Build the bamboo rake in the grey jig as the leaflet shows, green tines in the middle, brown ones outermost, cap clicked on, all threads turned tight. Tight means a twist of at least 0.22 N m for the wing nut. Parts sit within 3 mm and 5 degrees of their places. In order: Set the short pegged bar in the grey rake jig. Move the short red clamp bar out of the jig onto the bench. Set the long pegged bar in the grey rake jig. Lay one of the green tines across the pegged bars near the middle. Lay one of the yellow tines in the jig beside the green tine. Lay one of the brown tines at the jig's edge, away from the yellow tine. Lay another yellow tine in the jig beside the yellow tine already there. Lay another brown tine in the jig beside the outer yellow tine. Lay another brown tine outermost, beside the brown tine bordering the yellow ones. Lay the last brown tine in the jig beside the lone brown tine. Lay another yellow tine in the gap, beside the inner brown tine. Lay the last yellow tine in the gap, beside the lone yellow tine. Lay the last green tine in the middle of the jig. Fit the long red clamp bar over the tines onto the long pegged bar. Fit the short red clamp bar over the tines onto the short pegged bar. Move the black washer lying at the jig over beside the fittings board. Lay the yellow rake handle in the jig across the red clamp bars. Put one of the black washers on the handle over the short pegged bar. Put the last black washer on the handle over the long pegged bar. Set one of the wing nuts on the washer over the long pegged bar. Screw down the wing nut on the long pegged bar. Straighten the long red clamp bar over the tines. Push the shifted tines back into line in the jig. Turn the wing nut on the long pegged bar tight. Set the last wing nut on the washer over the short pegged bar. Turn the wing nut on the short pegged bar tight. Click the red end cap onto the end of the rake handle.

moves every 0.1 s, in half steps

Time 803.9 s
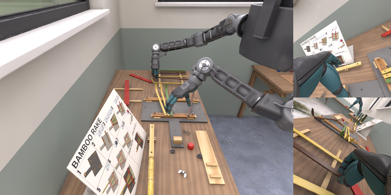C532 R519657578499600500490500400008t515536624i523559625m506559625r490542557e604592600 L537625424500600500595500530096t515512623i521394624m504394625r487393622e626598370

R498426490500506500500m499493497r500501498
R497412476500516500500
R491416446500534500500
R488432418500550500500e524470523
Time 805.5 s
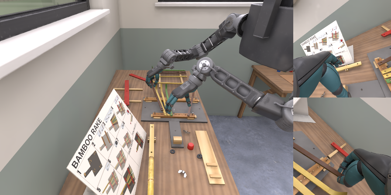C532 R509648517498600502402499481008t515536624i523559625m506559625r490543555e601609582 L537625424500600500595500530096t515512623i521394624m504394625r487393622e626598370

R499522502
hold
R500502500
hold
hold
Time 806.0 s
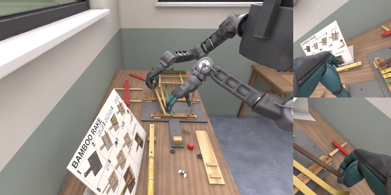C532 R509650517499600503402499482008t515536624i523559625m506559625r490543555e602610581 L537625424500600500595500530096t515512623i521394624m504394625r487393622e626598370

R500506500
R500514500502498501500
R500520500
R500524500
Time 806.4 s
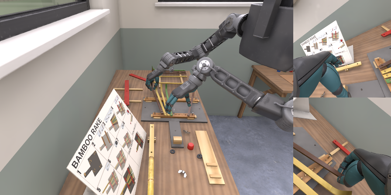C532 R509653517498600503402499481008t515536624i523559625m506559625r490543555e602610581 L537625424500600500595500530096t515512623i521394624m504394625r487393622e626598370

R500522500
R500518500
R500512500
hold
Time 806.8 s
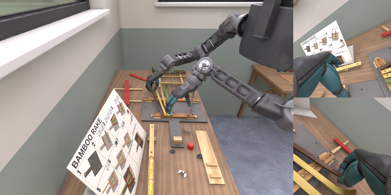C532 R509656517498600503402499481008t515536624i523559625m506559625r490543555e603611580 L537625424500600500595500530096t515512623i521394624m504394625r487393622e626598370

hold
hold
R498504499
R497510501496498498500
R499514502
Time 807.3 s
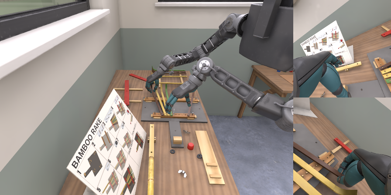C532 R509657517499600503402499480008t515536624i523559625m506559625r490543555e603611580 L537625424500600500595500530096t515512623i521394624m504394625r487393622e626598370

R499512502496500498500t501511496i499495498m500495497
R500508500t500504499i500498499m500498499
R498504499498500499500t500499500i500501500m500501500
Rt500497500i500503500m500503500
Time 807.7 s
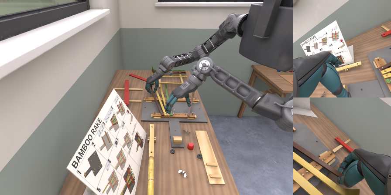C532 R509659517500600501402500480010t514534624i523560625m506560625r490543555e603612580 L537625424500600500595500530096t515512623i521394624m504394625r487393622e626598370

Rt500497500i500503500m500503500
hold
Rr500499502
Rr500499505
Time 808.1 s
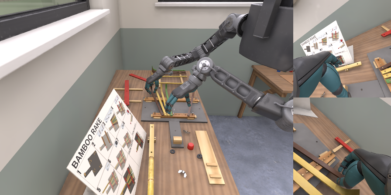C532 R509659517500600501402500480016t514532624i523562625m506562625r490542557e603612580 L536625424500600500595500530096t515512623i521394624m504394625r487393622e626598370

R500498500r500499506
R500492500r500499506
R500486500r500499505
R500482500r500499504
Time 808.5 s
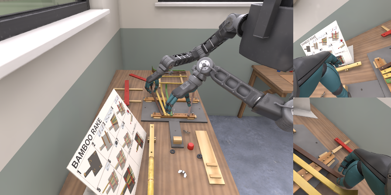C532 R509657517500600501402500480016t514531624i523563625m506562625r490541564e603611580 L536625424500600500595500530096t515512623i521394624m504394625r487393622e626598370

R500484500
hold
R500496500
hold
hold
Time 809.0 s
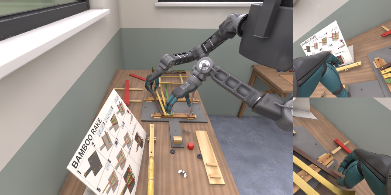C532 R509655517500600501402500480016t514531624i523563625m506562625r490540566e603611581 L537625424500600500595500530096t515512623i521394624m504394625r487393622e626598370

R500488500t501499500m500501500
R501474503
R500450509500496500500
R502436523500490500500
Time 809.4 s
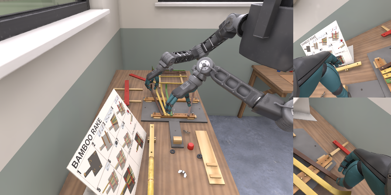C532 R509650518500600501402500479017t515531624i523563625m506563625r490540566e602609582 L537625424500600500595500530096t515512623i521394624m504394625r487393622e626598370

R505444556500478500500
R511466589501464498500
R515486615499452497500
R516494627498448499500
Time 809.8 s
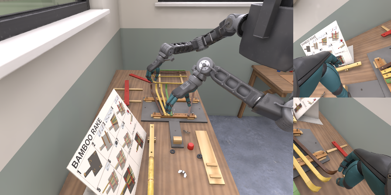C532 R511642534500600501410501457017t515531624i523563625m506563625r490540566e606596598 L537625424500600500595500530096t515512623i521394624m504394625r487393622e626598370

R514498631498446499500e535404572
R512498630500446500500e531434545
R513498628500444500500e527470523
R515500629498444499500
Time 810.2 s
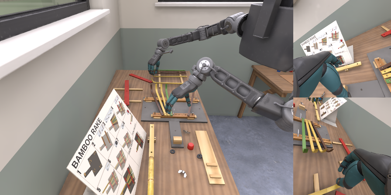C532 R514641561500600501432500426017t515531624i523563625m506563625r490540566e613581608 L536625424500600501595500530096t515512623i521394624m504394625r487393622e626598370

R515500629498444499500
R515500629500444500500
R515500629500442500500
R514504626501444498500
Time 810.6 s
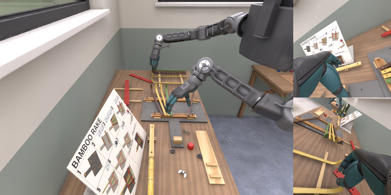C532 R518641587499600500466499406017t515531624i523563625m506563625r490540566e611581607 L537625424500600500595500530096t515512623i521394624m504394625r487393622e626598370

R513518615501450498500
R511538593503458499500
R508562556503474499500
R504574522503488499500
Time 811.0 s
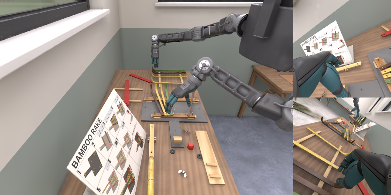C532 R520648607499600499493499400018t515530624i523563625m506563625r490540566e599583602 L536625424500600500595500530096t515512623i521394624m504394625r487393622e626598370

R503564504
R501540498
R498516499
hold
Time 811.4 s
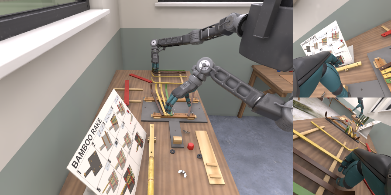C532 R520657607499600500495500400018t515530624i523563625m506563625r490540566e596587598 L536625424500600500595500530096t515512623i521394624m504394625r487393622e626598370

R500502500
hold
R500502500
R499510502
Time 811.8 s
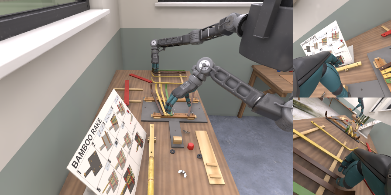C532 R520658607499600500495500400018t515530624i523563625m506563625r490540566e596587598 L537625424500600500595500530096t515512623i521394624m504394625r487393622e626598370

R499520502
R500528500
R503528499501498498500t500505500i500496500m500495500
R500516500
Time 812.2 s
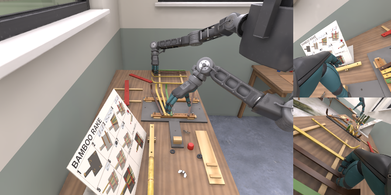C532 R521662607500600500495500400015t515532624i523562625m506562625r490540566e594588595 L537625424500600500595500530096t515512623i521394624m504394625r487393622e626598370

Rt500505500i500496500m500495500
Rt500501500i500499500m500499500
Rt500507498i500498499m500497499r500500499
Rt501513496i499495498m500495497r500500497
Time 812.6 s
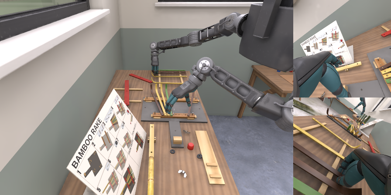C532 R520663607500600500496500400010t515534625i524559625m506559626r490540566e593589595 L536625424500600500595500530096t515512623i521394624m504394625r487393622e626598370

Rt501516494i499493497m500493496
Rr500500497
Rt501515495i499492498m499492497r500500497
hold
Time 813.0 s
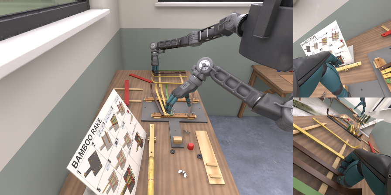C532 R520663607500600500496500400008t515536624i524559625m506559625r490540562e593589595 L536625424500600500595500530096t515512623i521394624m504394625r487393622e626598370

Rr500501497
R500490500
R500478500r500501497
R500462500
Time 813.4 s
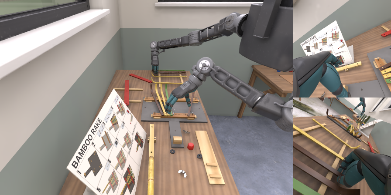C532 R521661607500600500496500400008t515535624i524559625m506558625r490541558e594588596 L536625424500600500595500530096t515512623i521394624m504394625r487393622e626598370

R501450498500502500500
R498432490498506499500m500493497r500501499
R495420475498512499500e537462541
R488420444500522500500e550460543
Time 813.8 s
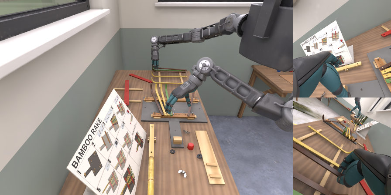C532 R520648605500600500491500400008t515535624i524559625m506558625r490542557e600583602 L537625424500600500595500530096t515512623i521394624m504394625r487393622e626598370

R484430413500534500500
R479452386499544502500
R478474376499550502500
R475490373499552502500
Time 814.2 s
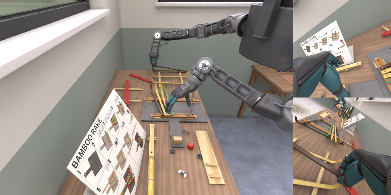C532 R516637584500600501464501407008t515535624i524558625m506558625r490542556e609578608 L537625424500600500595500530096t515512623i521394624m504394625r487393622e626598370

R475496373499552502500
R473500372499552502500
R473502372499552502500
R472500374501552503500
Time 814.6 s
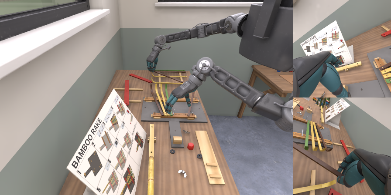C532 R511637558500600502433502426008t515535624i524558625m506558625r490542556e608577608 L537625424500600500595500530096t515512623i521394624m504394625r487393622e626598370

R472500374501552503500
R471504371498552504500
R473510372498550504500
R476518384501546503500
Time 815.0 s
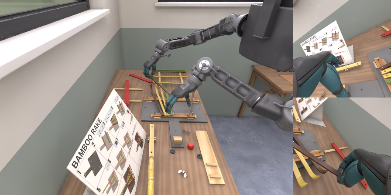C532 R505638532500600502411501454008t515535624i524558625m506558625r490542556e599591597 L537625424500600500595500530096t515512623i521394624m504394625r487393622e626598370

R478526401501540503500
R484540434501528503500
R492550462502516501500
R497546487500508500500
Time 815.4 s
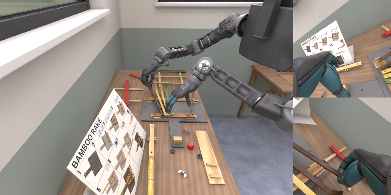C532 R501646517499600503403500474008t515535624i524558625m506558625r490542556e593603583 L536625424500600500595500530096t515512623i521394624m504394625r487393622e626598370

R499532497
R500516500
R500506500
hold
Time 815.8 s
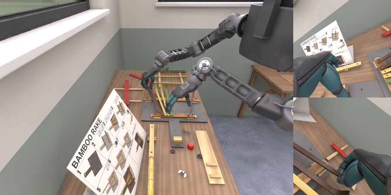C532 R501650517499600502403500475008t515535624i524558625m506558625r490542556e594605582 L537625424500600500595500530096t515512623i521394624m504394625r487393622e626598370

hold
R500508500500498500500
R500516500
R498522499501498498500
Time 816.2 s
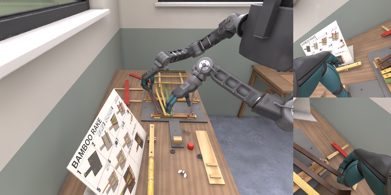C532 R501652517499600502403500474008t515535624i524558625m506558625r490542556e594605581 L537625424500600500595500530096t515512623i521394624m504394625r487393622e626598370

R498522499
R498518499500498500500t502515495i498492497r500501499
R500516500
R500510500
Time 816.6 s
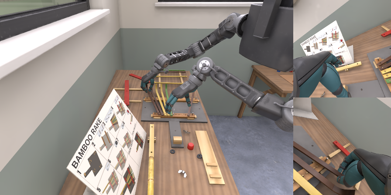C532 R501656517500600503404500473008t516535624i523558625m506558625r490543556e595606580 L537625424500600500595500530096t515512623i521394624m504394625r487393622e626598370

R500504500
hold
hold
R500506500
R500512500497500501500
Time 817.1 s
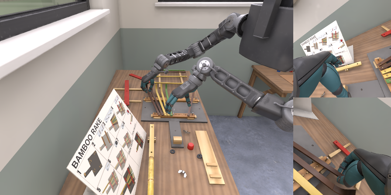C532 R501656517499600503404500473008t516535624i523558625m506558625r490543556e595606580 L536625424500600500595500530096t515512623i521394624m504394625r487393622e626598370

R502514501
R501512503496500500500t501512497i499494498m500495498
R499508502t500504499i500498499m500498499
Rt500499500i500501500m500501500
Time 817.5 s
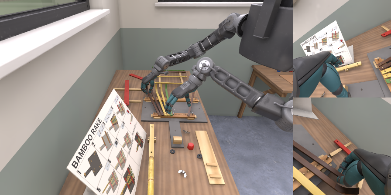C532 R501659517499600500404499473009t515535625i523559625m506558625r490543556e596607581 L537625424500600500595500530096t515512623i521394624m504394625r487393622e626598370

R498500499t500497500i500503500m500503500
Rt500497500i500503500m500503500
hold
Rm500502500r500498503
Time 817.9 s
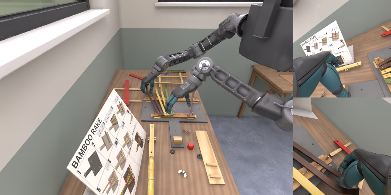C532 R501659517499600500404499473016t515531625i523562625m506562625r490543556e596607580 L536625424500600500595500530096t515512623i521394624m504394625r487393622e626598370

Rr500499505
Rr500499505
Rr500499506
hold
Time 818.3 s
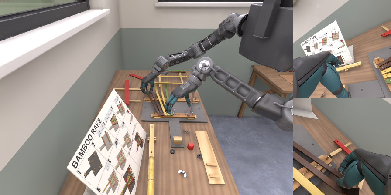C532 R501659517499600500404499473017t515531625i524562625m506563625r490541562e596607580 L536625424500600500595500530096t515512623i521394624m504394625r487393622e626598370

R500494500r500499504
R500486500
R500482500
R500484500
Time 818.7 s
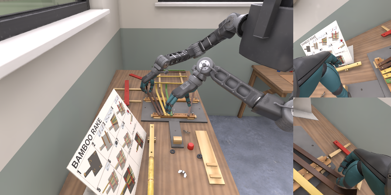C532 R501657517499600500404499473017t515531625i524562625m506563625r490540566e595606581 L536625424500600500595500530096t515512623i521394624m504394625r487393622e626598370

R500490500
hold
hold
hold
R494488499
